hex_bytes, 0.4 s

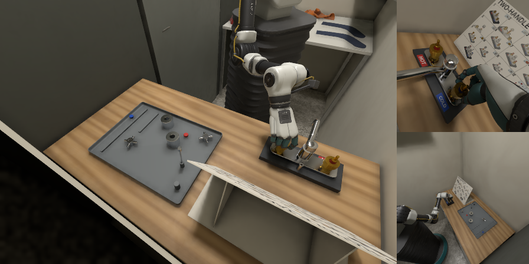R 272 514 375, 12 99 0, 4 0 -100, 12, tips -3 27 125, 33 64 126, 6 44 70, -10 40 63, -22 40 57. Base. Camera 589, -3 76 65, 100 4 0

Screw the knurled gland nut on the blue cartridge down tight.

800800800800800800F948387F57E97BC81B7EE800800800800800800800800800800800800
